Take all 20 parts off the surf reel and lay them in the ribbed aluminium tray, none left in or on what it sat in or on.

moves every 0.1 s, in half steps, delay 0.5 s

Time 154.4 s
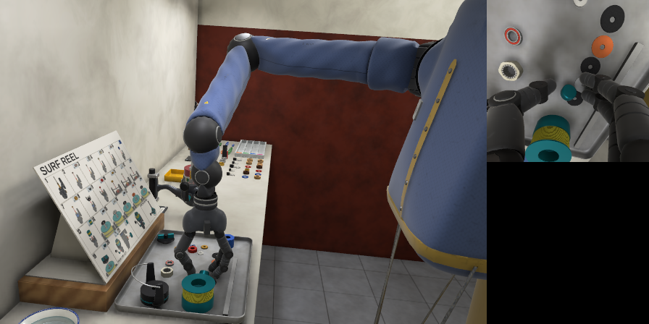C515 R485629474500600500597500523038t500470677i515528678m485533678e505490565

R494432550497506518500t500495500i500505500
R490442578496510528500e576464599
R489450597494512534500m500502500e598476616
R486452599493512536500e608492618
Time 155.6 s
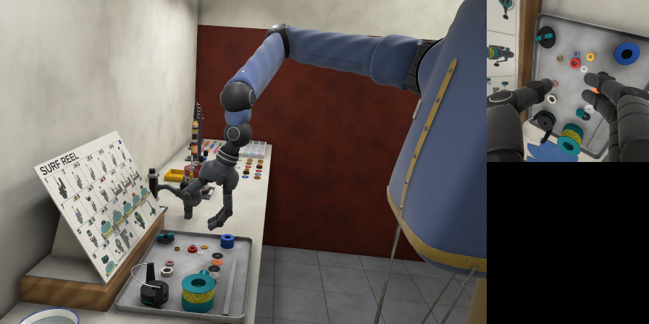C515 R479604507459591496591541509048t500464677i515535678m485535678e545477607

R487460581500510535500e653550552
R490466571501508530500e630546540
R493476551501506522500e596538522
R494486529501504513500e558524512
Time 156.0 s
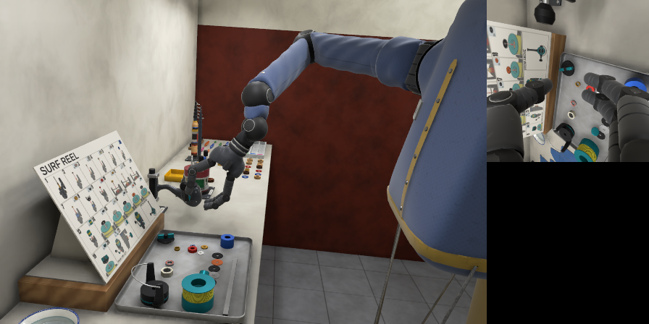C515 R475595527438579499579562502048t500464677i515535678m485535678e574484623

R496492509500502507500e529512506
hold
R502498496
hold
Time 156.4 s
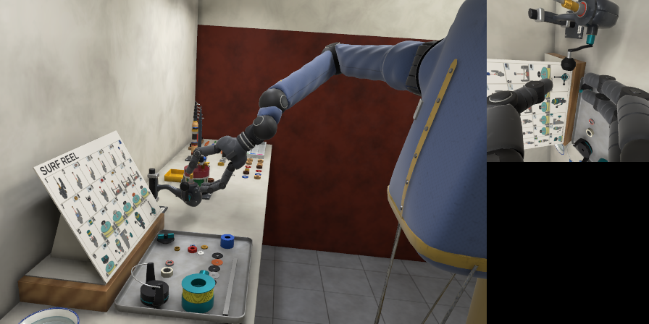C515 R472587544423564505564577497048t500464677i515535678m485535678e598492631

hold
hold
R500498496
hold
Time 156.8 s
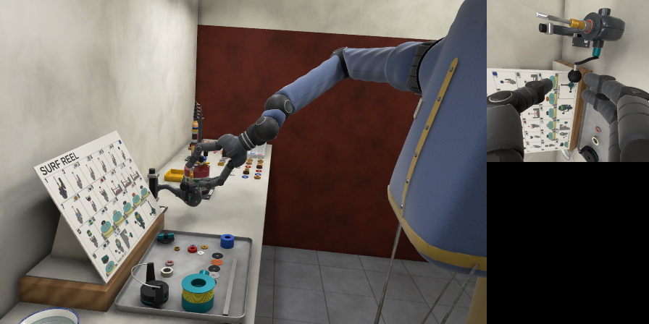C515 R472586547421561506560580496048t500464677i515535678m485535678e601493631

hold
R502496496
hold
hold
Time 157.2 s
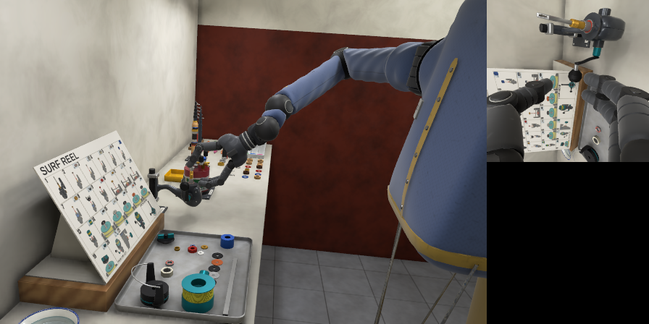C515 R472586547420560505560580496048t500464677i515535678m485535678e601493631

R492506498
R482520497
R468536498
R460550498
R464544498
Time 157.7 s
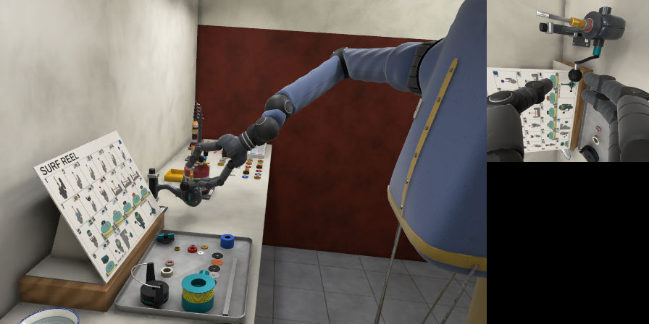C515 R472586546420560505560580496048t500464677i515535678m485535678e601493631

R477530497e476512495
R492512498e490504499
R499502498
hold
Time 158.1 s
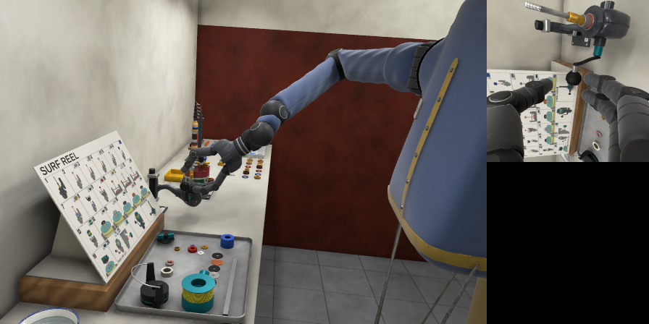C515 R465594547421561506560580496048t500464677i515535678m485535678e593495630

Rt500503500i500497500m500497500
Rt500505500i500495500m500494500
Rt500505500i500495500
Rt500505500i500495500m500494500
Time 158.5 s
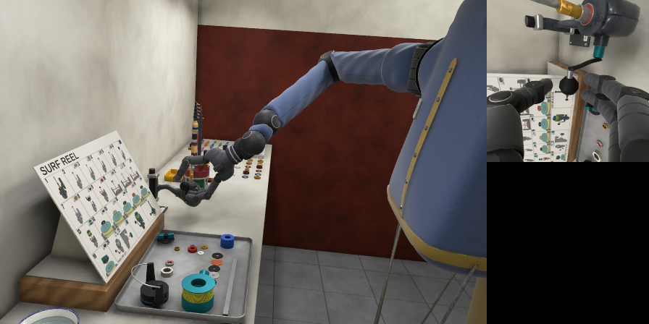C515 R462598547420560506560580496048t500464677i515535678m485535678e590497629

Rt500505500i500495500m500494500
Rt500505500i500495500m500494500
Rt500505500i500495500m500494500
Rt500505500i500495500m500494500
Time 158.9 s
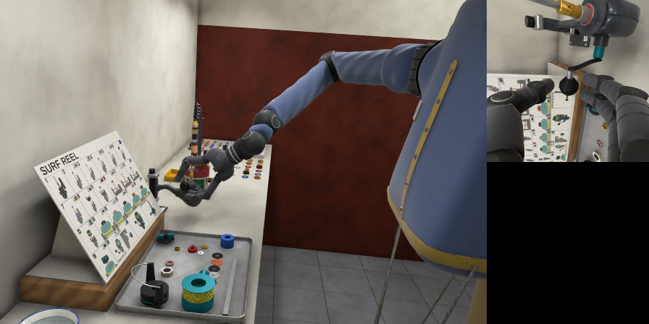C515 R462598547420560505560580496040t500468677i515531678m485530678e589497629

Rt500505500i500495500m500494500
Rt500500499i500495500m500494500
Rt500505498i500497499m500496498
Rt500520492i500486495m500486494
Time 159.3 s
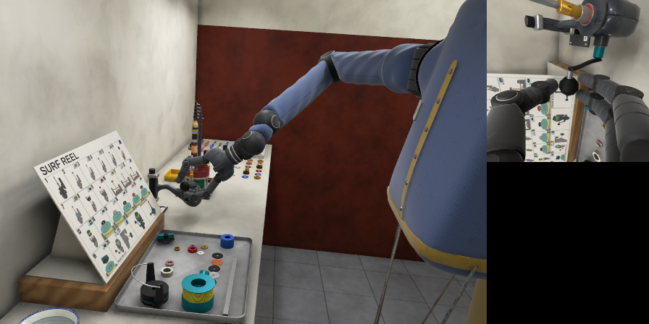C515 R462598547420560505560580496028t500474677i515525678m485523678e590497629

Rt500534484i500477490m500476489
R502496496t500538480i500472487m500471486
hold
Ri500471487
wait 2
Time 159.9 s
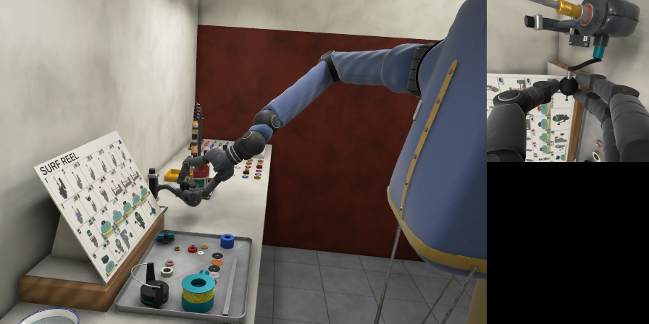C515 R462598547420560505560580496020t500477676i515521678m485519678e589497629

R504496491e497496499
R504496484e493498500
R504496475500498500500e485496495
R503496470e485500497
R499494475
R500498477
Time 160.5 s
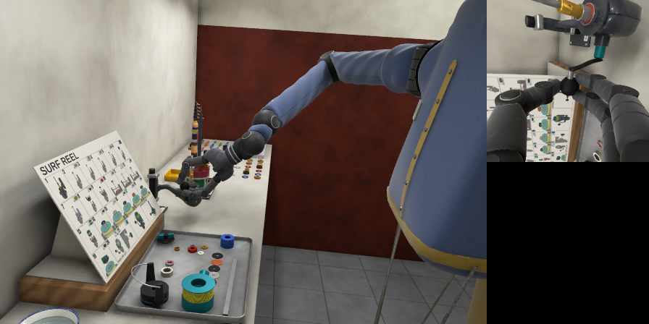C515 R462598547420560506560580496018t500479676i515520678m485518677e589497629

R500498479
R502498483
R502496487
hold
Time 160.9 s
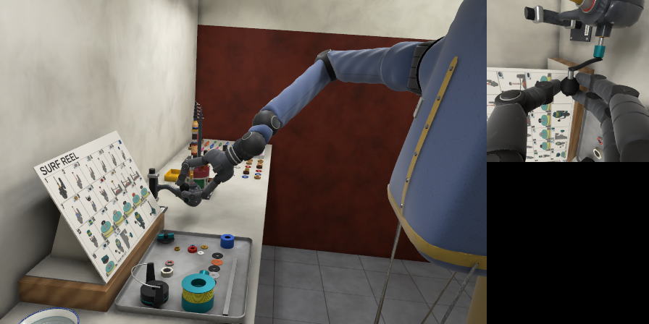C515 R462598542420560505560580496017t500479675i515521678m485517677e585496628

hold
hold
hold
hold
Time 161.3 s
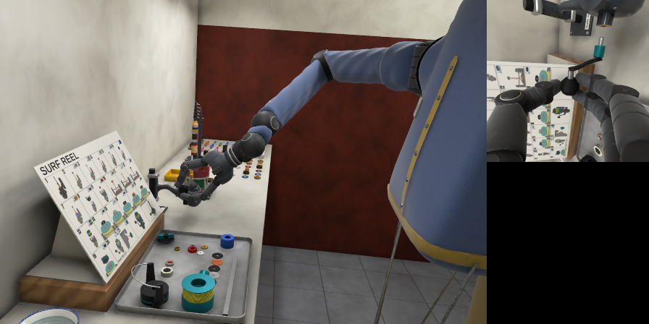C515 R462598539420560505560580496017t500479675i515521678m485517677e582497627

R502496499
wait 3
R504488491499500494500t500532484i500473488m500475489
R509478483499500487500t500530486i500474489m500477490
R515466478499500478500t500528487i500476490m500478491
R518460476500500472500t500527487m500479491
R518456476501502469500t500527488i500477490
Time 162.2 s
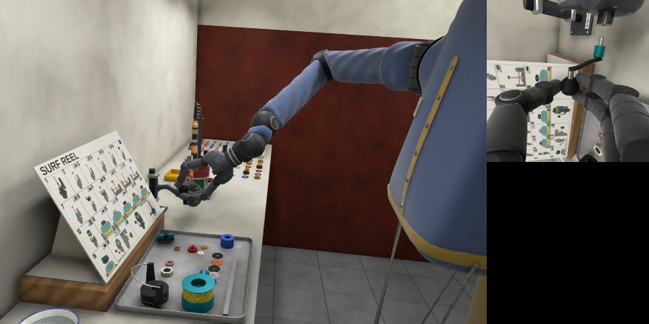C515 R462598539420560505560580496017t500479675i515521678m485517677e582496627

R518458471501506467500t500526489i500478491m500480492
R517464462500516465500t500525489e392436442
R516470456502522464500e374434423
R512478453505528465500m500481492
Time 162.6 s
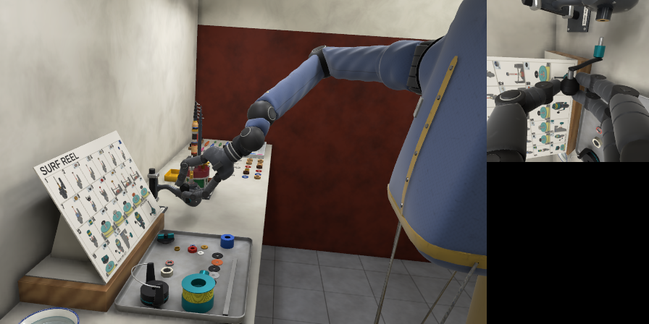C515 R464594535427568503568573496018t500479676i515521678m485517677e576488624

R508490454506534471500i500479491
R503502454507538477500
R502508455507540480500
R499512450506546478500
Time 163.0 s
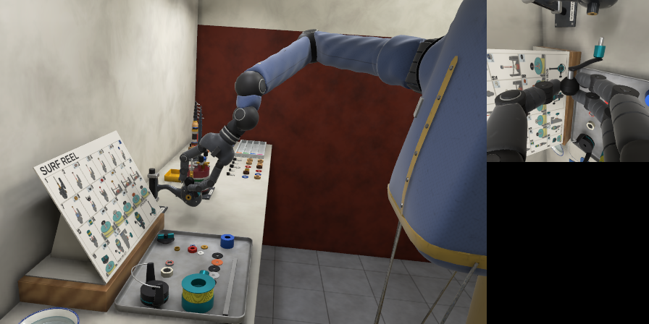C515 R468587529444583506582556490018t500479676i515521678m485517678e556475614

R496518442505552474500e394496386
R497522435503558470500e401496377
R495528429501562467500e411480371
R496530426497566467500e424470370
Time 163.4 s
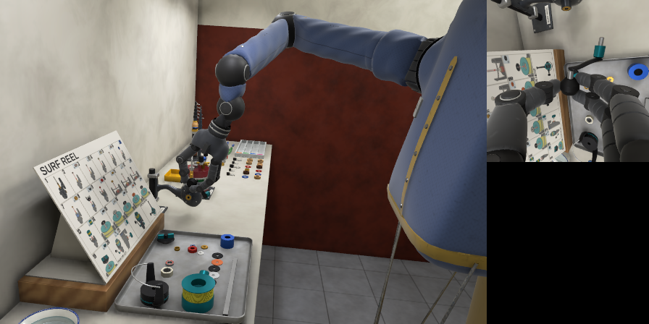C515 R469587520463591519587541472018t500479676i515521678m485518678e532466594

R495528424494568466500e440470385
R498528425488568468500e455480403
R497528428485566470500e469514444
R496530430481564472500e481562491
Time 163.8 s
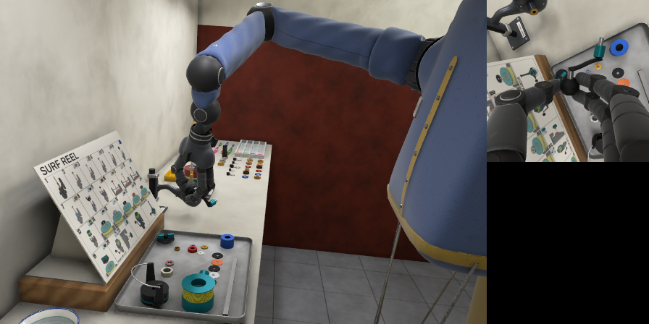C515 R469592509491595530576526441018t500479676i515521678m485518678e511463569

R498532434476562475500e493590527
R499528443476554479500
R501520458482540485500
R501512469488526491500
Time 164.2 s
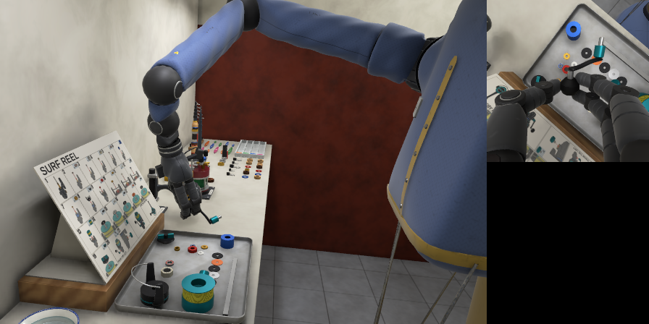C515 R469599493526594520544507410018t500479676i515521677m485518678e501459549

R503504485
R503500494496504500500
hold
hold
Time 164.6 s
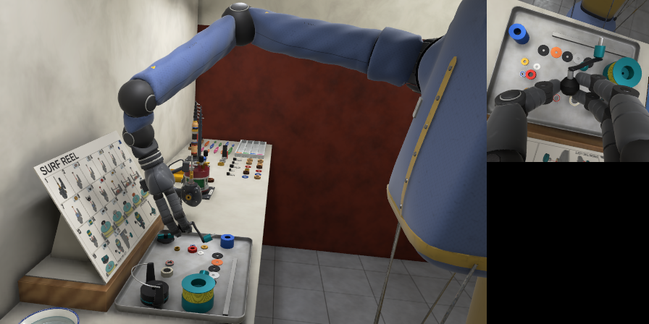C515 R469605480545589492504489401018t500479676i515521677m485518678e501475554

hold
hold
hold
hold
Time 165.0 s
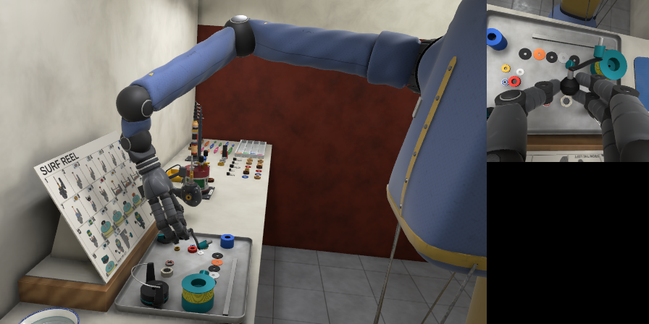C515 R469606477546587484495484401018t500479676i515521677m485518678e502478557

R502510499
R502524499
R502544499
R501560497
R501568497
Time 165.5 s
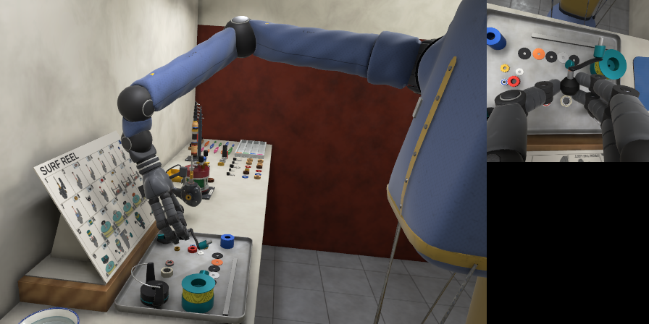C515 R469606477546587484495484401018t500479676i515521677m485518677e502478558

R501564497e488540484
R502548499
R502532499
R502520499501502502500
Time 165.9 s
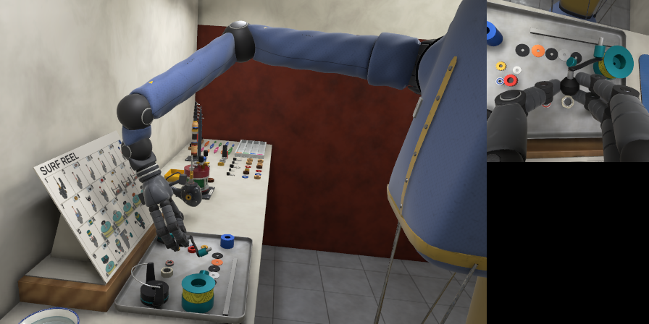C515 R469615477547587484495484401018t500479676i515521677m485518678e501485556

R502516499t500519493i500483494m500486495
R502510499t500506498i500494498m500495499
Rt500499500i500501500m500501500
Rt500498499i500502500m500502500
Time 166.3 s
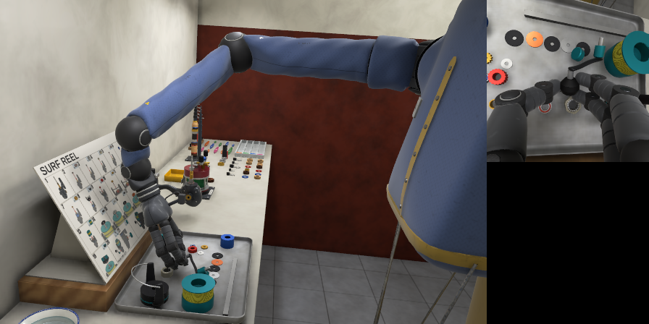C515 R469626477547587484495484401018t500479676i515521677m485518677e499491554

Rt500498500i500503500m500504501
Rt500497500i500504500m500505502
Rt500491500i500509500m500515502
Rt500490500m500517502
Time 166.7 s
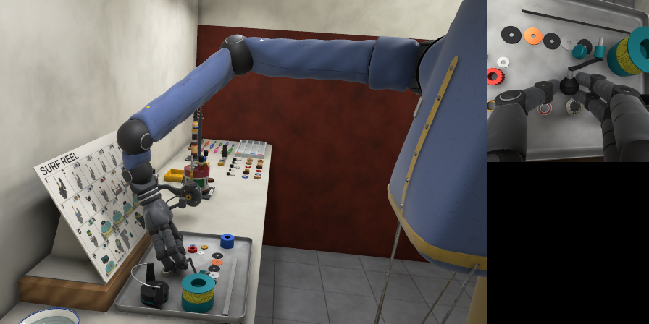C515 R469628477546587483495484401020t500477676i515521678m485518677e499492554

Rt500495500i500505500m500519502
Rm500515502
Rm500501501
Rm500495500
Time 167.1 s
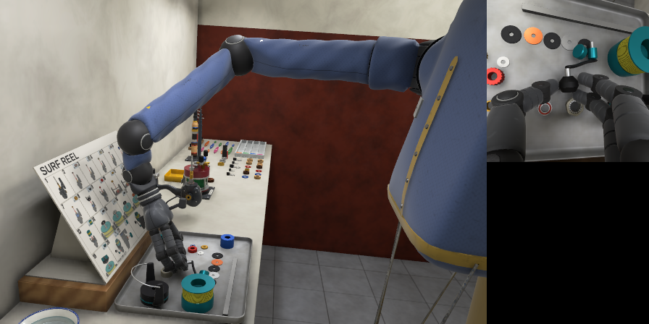C515 R469628477546587483495484401029t500472676i515527678m485520676e499493554

Rt500501501
hold
Rm500498500
R502496496t500498500i500502500m500501500
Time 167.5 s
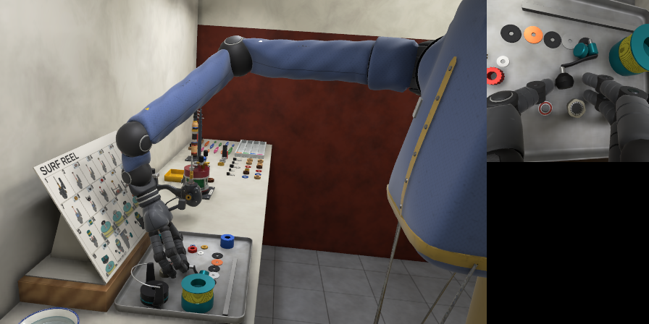C515 R469629477546587484495485401046t500466676i515532678m485538679e499493554

R502488496
R503474498
R505448501501500506500
R512428505505500513500
R522416515513502530500e536430558
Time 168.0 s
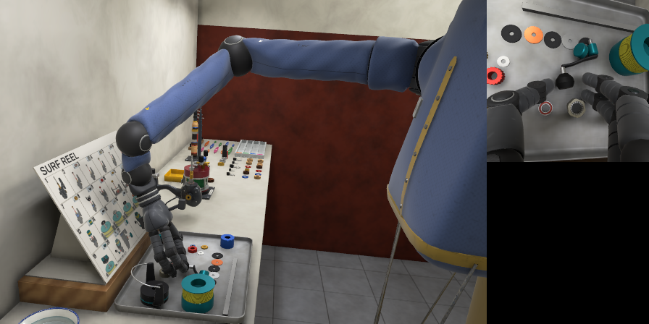C515 R469629477546587484495485401043t500467677i515532678m485532678e499493554

R534418519517506545500e552420576
R538424522519506552500e553424571
R536436518518502547500e541434546
R525456511513500534500
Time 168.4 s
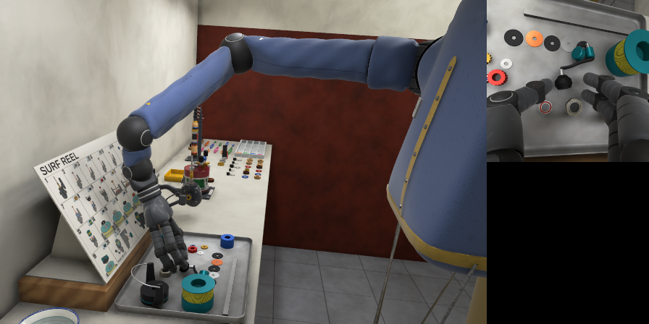C515 R469622478543589484495485401046t500465677i515534678m485534678e502486559

R515472505508500521500
R506486503
hold
hold
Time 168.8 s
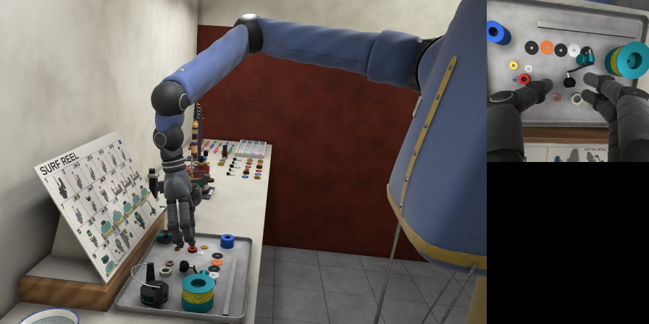C515 R475606482513599495495496400046t500465677i515534678m485534678e512470572

hold
hold
Rt500492502i500508502m500508502
Rt500473506i500526505m500526505
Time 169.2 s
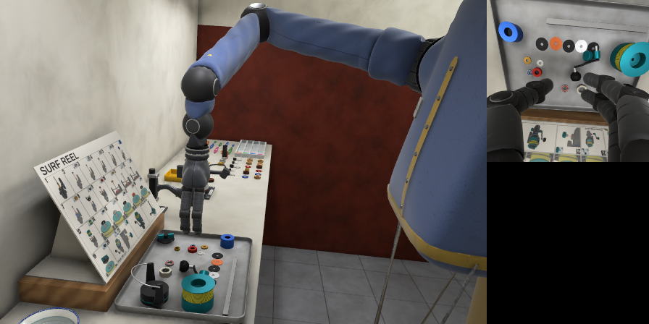C515 R477601484500600500495500400046t500465677i515534678m485534678e514467574

Rt500455503i500542503m500542503
Rt500457498i500542498m500542498
Rt500469494i500531495m500532495
Ri500518496
hold
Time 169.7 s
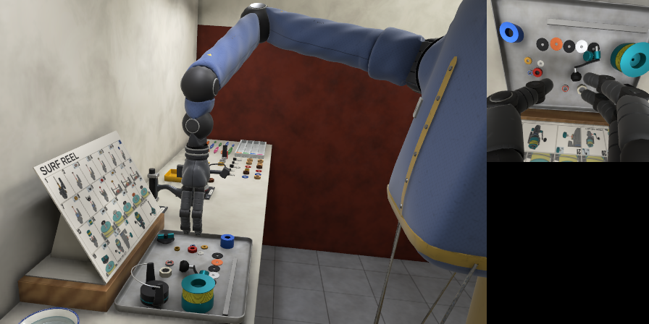C515 R477601484500600500495500400056t500460678i515538679m485538680e514467574

Ri500503499
R502496499t500504500i500496500m500497500
R506492510501498502500t500512500i500488500m500489500
R511484523501496502500i500489500
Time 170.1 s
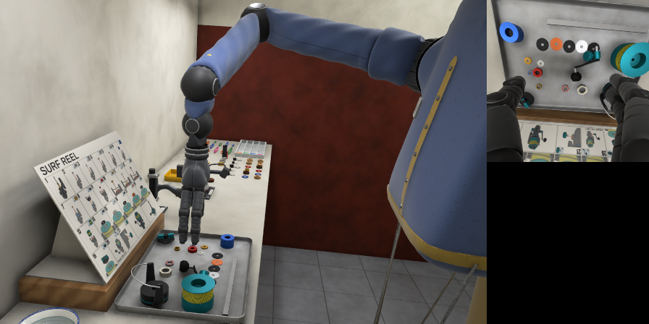C515 R477601484500600500495500400152t500411678i515585679m485586680e514467574

R524470549500492500500t500510499i500490499m500490499
R532458574500486500500t500507499i500490499m500491499e563474568
R533448596500482500500t500506500i500489500m500490500e582466582
R530444610499482498500t500506500i500488500m500489500e596464585
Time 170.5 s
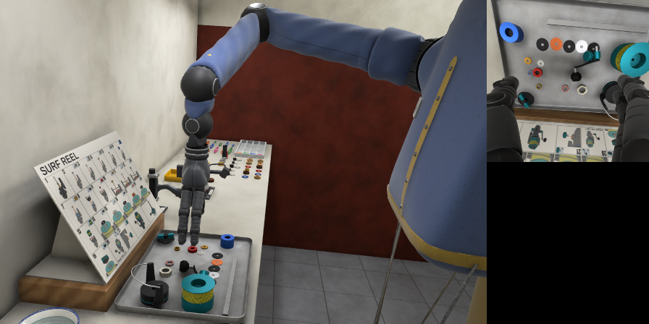C515 R477601484500600500495500400153t500411677i515587679m485587679e514466574

R520442618501482497500t500507500i500488500m500489500
R510442619502480499500t500507500i500488500m500489500
R494446621502480499500t500508500i500488500m500489500e593486568
R482450619499480498500t500508500i500488500m500489500e586486556
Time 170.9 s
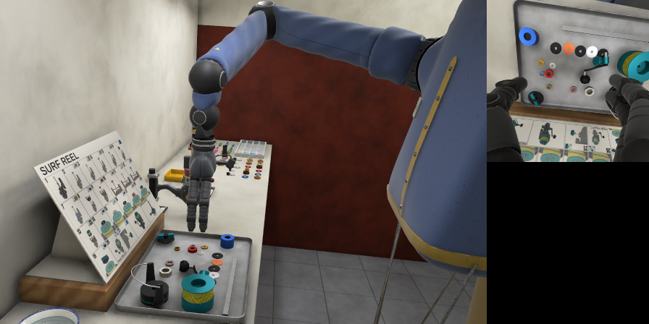C515 R482594497499600500503500400126t500424677i515572678m485573678e527461587

R467458621500480500500t500509500i500488496m500488500e571488542
R457466620502480499500t500509500i500488490m500488494
R442474619502480499500t500509500i500487484m500488489
R437482613502480499500t500509500i500488487m500487483e514500508
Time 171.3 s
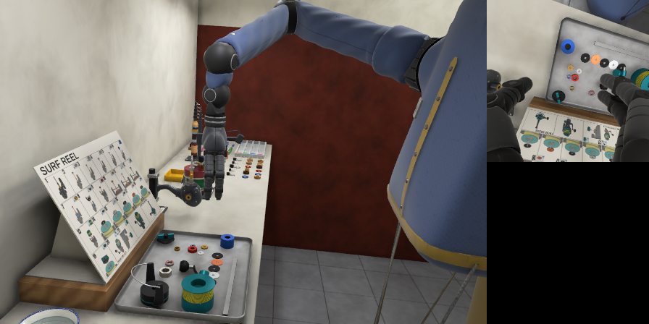C515 R486583522500600499517499401104t500433677i515558678m485560678e548455604

R437488602503482501500t500511494i500489492m500489487e499498498
R443490584503486501500t500512489i500490497m500490493e490498494
R459494556503490501500t500512485i500494499m500491498e487502494
R472496535t500512487i500496500m500495500e490500494
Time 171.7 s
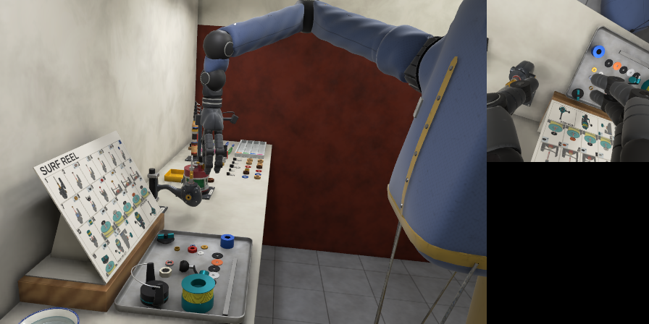C515 R478575548501600498532498405077t500443677i515541671m485544675e560454611

R489496513t500509492i500498500m500496500e494504497
R497496502501498502500t500507497
R501496497501498502500t500505500m500499500
Rt500505500
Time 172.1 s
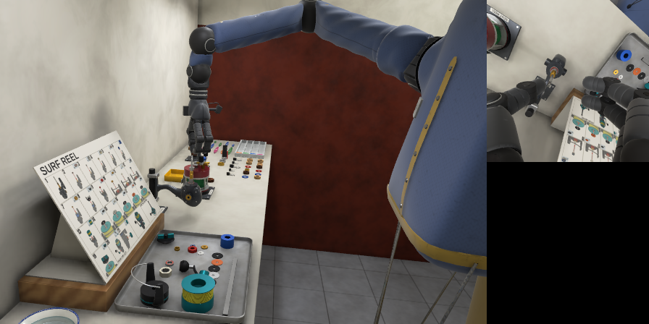C515 R466573568502600498543497410048t500458669i515527660m485530660e560453611

hold
R502498496t500502500
R501498495
hold
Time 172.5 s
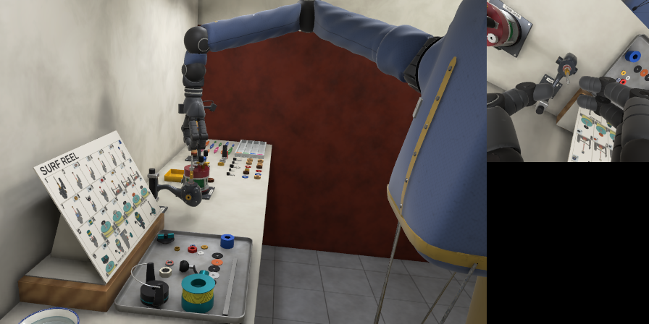C515 R463573572501600498545498411033t500470658i515525660m485525660e559453610

R501496495
R502496496
hold
hold
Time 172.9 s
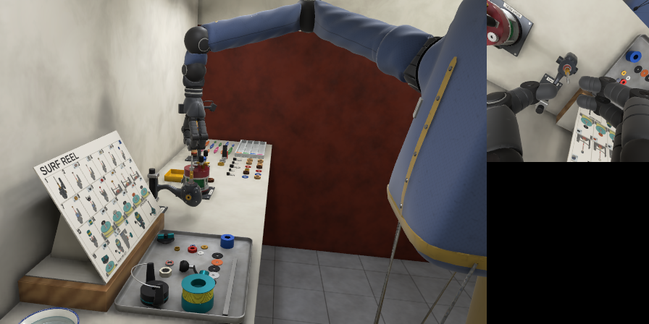C515 R463573572501600498545498411029t500474659i515525660m485525660e559453610

R502512499
R502532499
R500560500
R500580500e476540498
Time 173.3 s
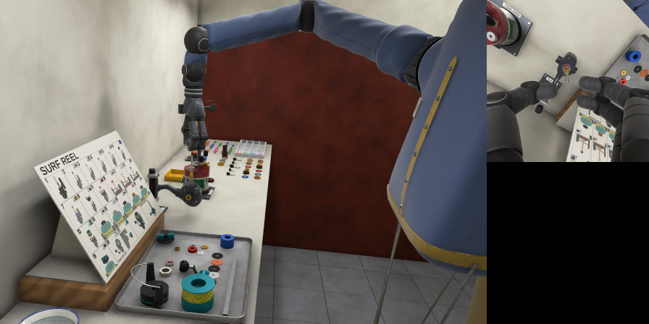C515 R463573571501600499545498411029t500474659i515525660m485525660e559453610

R500592500e476542498
R502588499e479548500
R503572498e488560507
R503554498e493558508
R503536498e494548506
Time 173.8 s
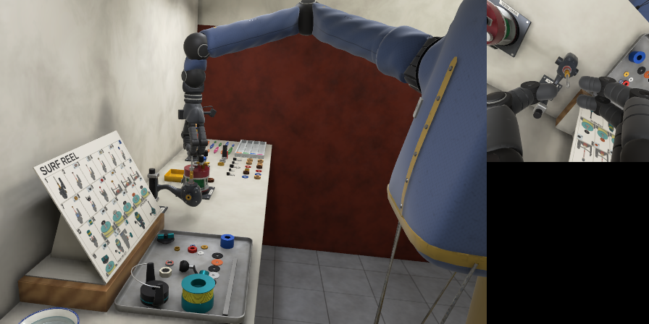C515 R463582572501600499545498411029t500474659i515525660m485525660e556459610

R503524498e494528501
R501510497e495512499
Re497508499
hold
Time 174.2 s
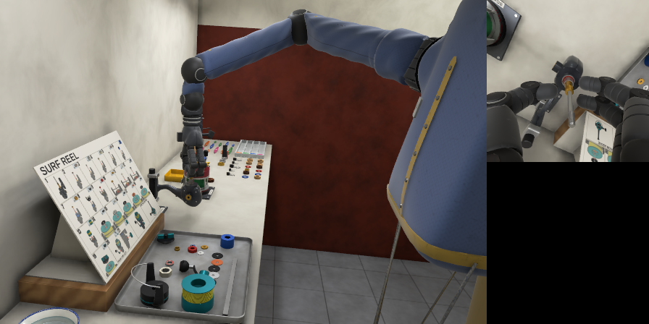C515 R462600572501600499545498411029t500474659i515525660m485525660e553468611

hold
hold
hold
R502496499
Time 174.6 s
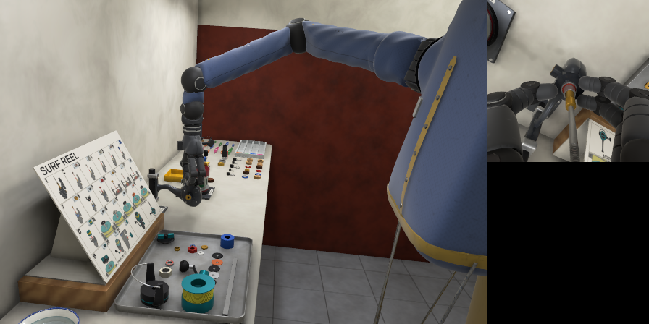C515 R463605572501600499545498411028t500474659i515525660m485525660e553471611

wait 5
R501498497
hold
R502500499t500505500i500495500m500495500
hold
Ri500495500m500495500
R502498496t500503500i500495500m500495500
Ri500495500m500495500
Rt500503500i500495500m500495500
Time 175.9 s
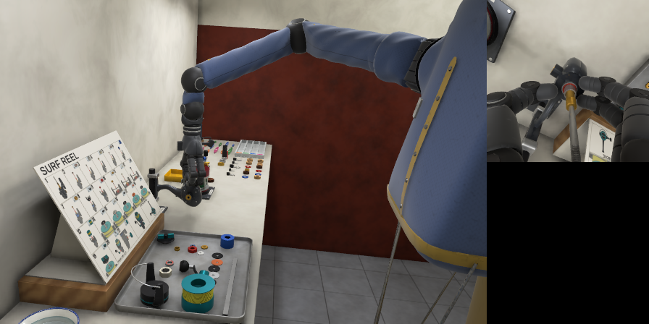C515 R462605572501600499545498411028t500474659i515524660m485524660e553472611

Rt500503500i500500499m500499500
Rt500500501i500501500m500501500
Rt500500499i500498499m500498499
R502500499t500502498i500495498m500496498
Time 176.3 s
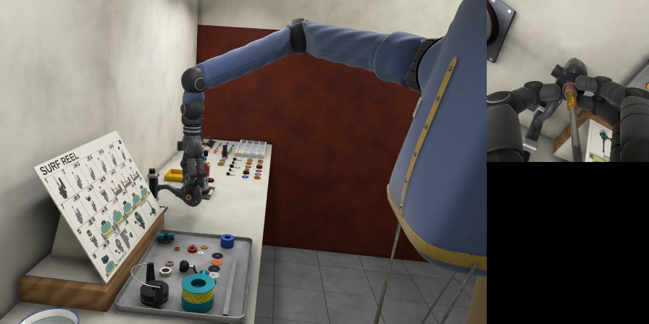C515 R462605572501600499545499411017t500479658i515518660m485518660e553472611

Rt500503498i500494498m500495498
Ri500495498
hold
hold
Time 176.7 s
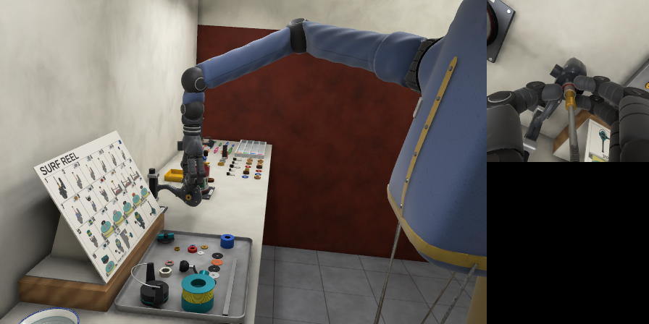C515 R462605572501600499545498411014t500481658i515518660m485517660e553472611

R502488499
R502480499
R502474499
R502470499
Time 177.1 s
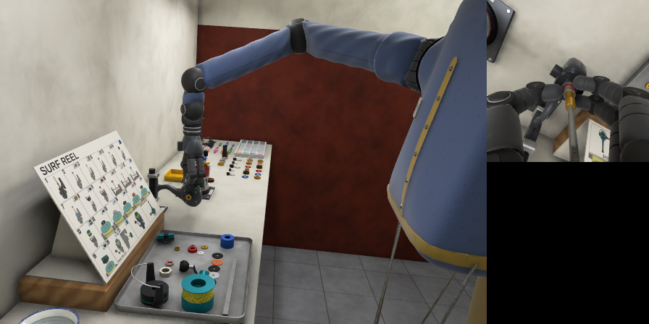C515 R463605572501600498545498411013t500481657i515517660m485516660e553472611

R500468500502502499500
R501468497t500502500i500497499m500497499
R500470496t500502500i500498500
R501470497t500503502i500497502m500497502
